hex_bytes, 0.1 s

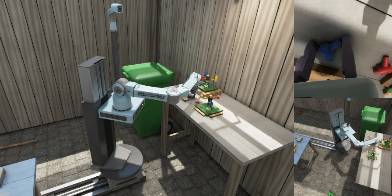R 417 818 1534, 9 98 15, 84 0 -54, 45. Base. Camera 832, 0 48 88, 100 0 0

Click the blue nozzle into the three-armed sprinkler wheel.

8007FC807800800800EC8800800800
